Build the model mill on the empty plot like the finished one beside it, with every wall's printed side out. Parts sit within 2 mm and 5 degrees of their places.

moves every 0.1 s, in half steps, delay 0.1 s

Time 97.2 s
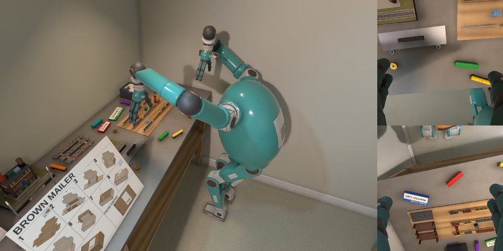C540 R537647552500600500450500414126t500425646i512574647m488574647e555624617 L453667476499600500550500586126t500575645i512426647m488426647e508617425

hold
L512500498499508498500
L530500492498518497500
L541500491493538492500
L543502492488560486500
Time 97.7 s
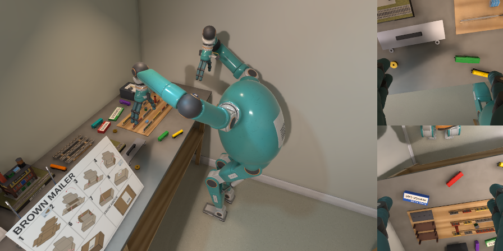C540 R537647552500600500450500414126t500425646i512574647m488574647e555624617 L459667474502600498563501578126t500575645i512426647m488426647e509620422

L543502492484576484500
L543500492480588486500
L546500492478592489500
L548500491475592493500
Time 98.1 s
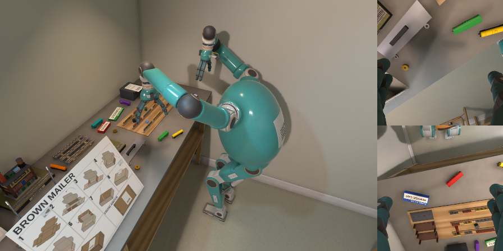C540 R537647553500600500450500414126t500425646i512574647m488574647e555624617 L469667472504598480597501525126t500575645i512426647m488426647e509619423

L548502491474592499500e524480498
L546502492476592502500e535476492
L548500491477590504500e537488479
L549502489479582507500e534502467
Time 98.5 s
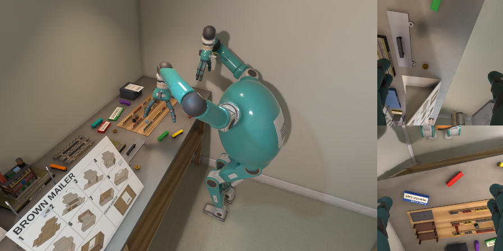C540 R537647553500600500450500414126t500425646i512574647m488574647e555624617 L479668470483592465590501457126t500575645i512426647m488426647e515616420

L547502490484564509500e531512464
L545502491490542506500e525512467
L535502492495522503500e522506478
L516500496e513500490
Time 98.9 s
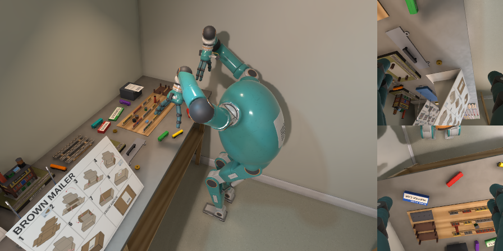C540 R537646552500600500450500414126t500425646i512574647m488574647e555623617 L487668468465588466570500429126t500575645i512426647m488426647e521618414

Le503500498
hold
L498500501500500500500
L500498500 B500502501
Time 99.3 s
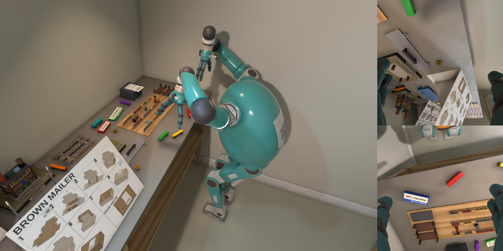C540 R537647553500600500450500414126t500425646i512574647m488574647e555624617 L488668468465588466570500429126t500575645i512426647m488426647e521618414

B501506505
B501512511
B501518516
B502523521
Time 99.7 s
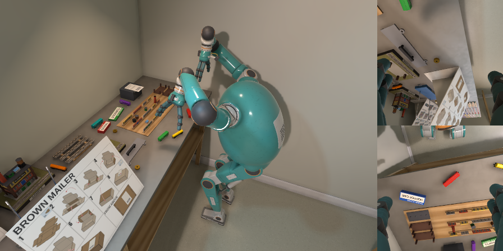C540 R533647547500600500452500412126t500425646i512574647m488574647e549624611 L487668461466587465572500431126t500575645i512426647m488426647e521618408

B503527525
B503530527
B502533529
B502535531
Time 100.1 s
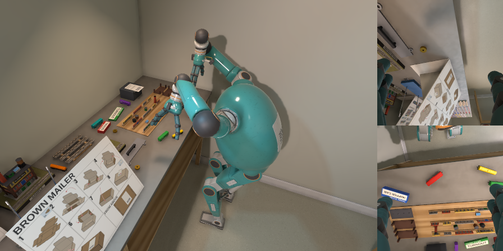C540 R523647531500600500460500409126t500425646i512574647m488574647e534624596 L483668441469588463577500437126t500575645i512426647m488426647e523618391

B503536532
B503535532
B502533530
L501500502 B502531528
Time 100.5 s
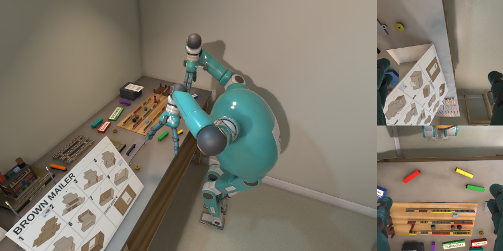C540 R513647510500600500469500405126t500425646i512574647m488574647e517624576 L482668417473588460583500444126t500575645i512426647m488426647e526618371

B502527525
B502522521
B502518516
B501513511
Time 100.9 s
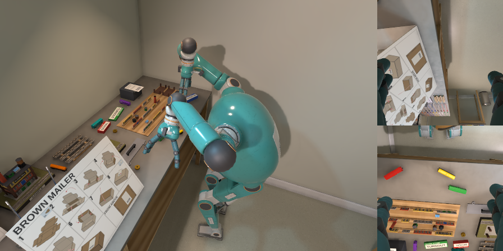C540 R508647496500600500475500403126t500425646i512574647m488574647e507624562 L483668401476588458587500450126t500575645i512426647m488426647e530618358

B501507506
B501503503
B502505505
B505511511
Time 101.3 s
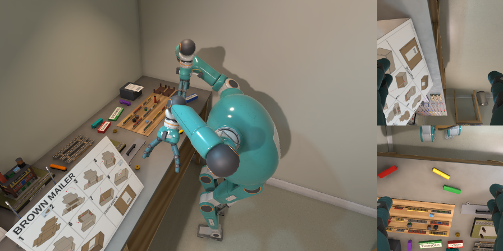C540 R506647493500600500476500403126t500425646i512574647m488574647e505624559 L483668397476587458587500451126t500575645i512426647m488426647e530618355

B508518518
B510525524
B511529528
B512532531
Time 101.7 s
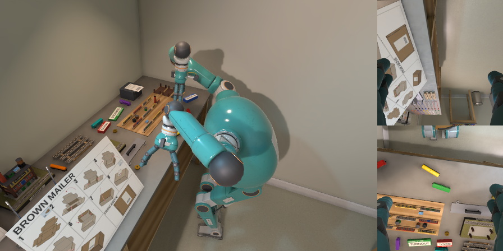C540 R499647479500600500483500401126t500425646i512574647m488574647e493624545 L482668382479588456590500457126t500575645i512426647m488426647e532618343

B513534533
B513535535
B514535535
B513534533
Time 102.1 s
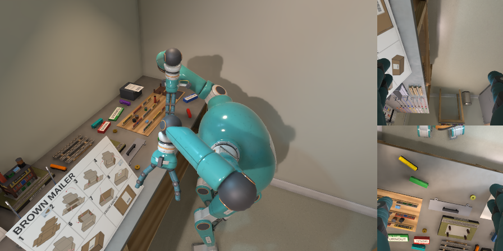C540 R489647457500600500493500400126t500425646i512574647m488574647e477624522 L483668359484588455594500467126t500575645i512426647m488426647e537618325

B512532531
B511528527
B509522523
B507517517
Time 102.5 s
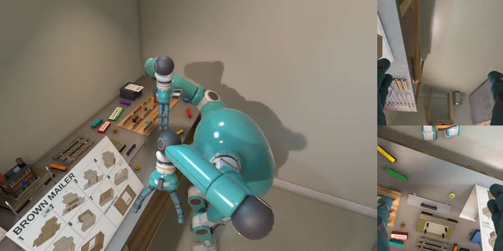C540 R484647438500600500502500400126t500425646i512574647m488574647e466624502 L486668340488588453597500475126t500575645i512426647m488426647e542618311

B505511511
B502505505
hold
hold
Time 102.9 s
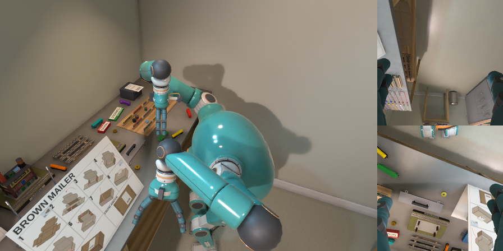C540 R482647433500600500504500400126t500425646i512574647m488574647e463624497 L486668335489588453597500477126t500575645i512426647m488426647e544618308

hold
hold
hold
hold
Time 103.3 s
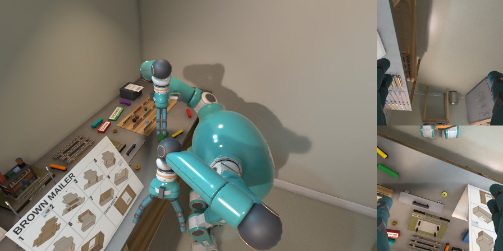C540 R482647434500600500504500400126t500425646i512574647m488574647e463624497 L486668336489588453597500477126t500575645i512426647m488426647e544618308

hold
R500486500e506488499
R498476505t500504500i500496500m500496500e514476508
R494482526500504500500t500505500i500495500m500495500e513484532
R486500552500510500500t500508500i500492500m500492500e507502558
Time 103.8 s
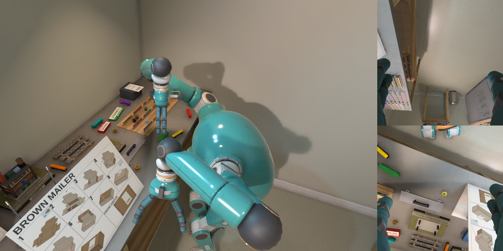C540 R482643435500600500504500400126t500427646i512571647m488571647e465621500 L487668335489588453597500477126t500575645i512426647m488426647e543618308

R478524575500520500500t500511500i500489500m500489500e505522582
R475544585498528501500t500510500i500489500m500489500e510534600
R474554593498540501500t500508500i500489500m500489500e520540608
R473554595498548501500t500506499i500489499m500489499e533538612
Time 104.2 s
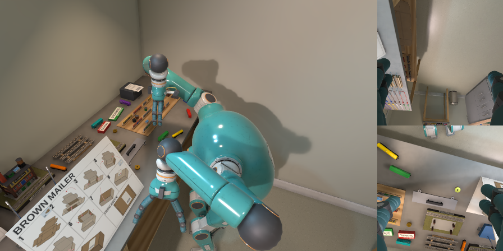C540 R477650451500600499486499401103t500439646i512559647m488559647e468627521 L486668336489588453597500477126t500575645i512426647m488426647e543619308

R472554596497554499500t500505500i500489500m500489500e545540612
R473554595498558501500t500506500i500489500m500489500e556536604
R473554595500560500500t500507500i500488500m500488500e569530599
R473556595500562500500t500508500i500488500m500488500
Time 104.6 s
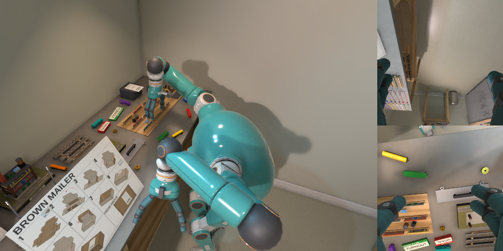C540 R471662472498600497447497415083t500446646i512546647m488546647e480635545 L486668336489588453597500477126t500575645i512426647m488426647e543619308

R473554595499560503500t500509500i500488500m500488500
R472554596499560503500t500509500i500488500m500488500
R473554595499560503500t500509500i500488500m500488500
R473554595501560502500t500509500i500488500m500488500
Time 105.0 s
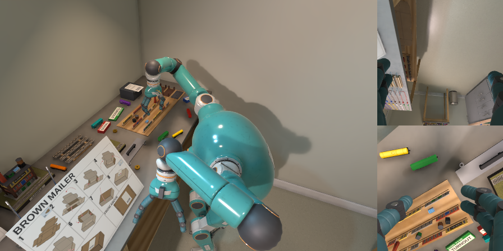C540 R465674493497600497414496448059t500456646i512532647m488532647e499640561 L487668336489588453597500477126t500575645i512426647m488426647e544619308

R472554594502560503500t500511500i500488500m500488500
R471554595500560504500t500512500i500488500m500488500
R473554595500560504500t500512500i500494500m500494500
R475552594502558503500t500513500i500495500m500495500
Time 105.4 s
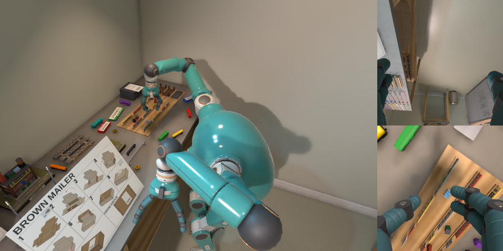C540 R458686514494600499401494492033t500469646i512518647m488518647e517640567 L487668336489588453597500477126t500575645i512426647m488426647e544619308

R475550590502552503500t500513500
R474548584501546502500t500504499i500495499m500495499
R478546572501536502500t500510495i500490496m500490496
R483544560501528502500t500504499i500498499m500498499
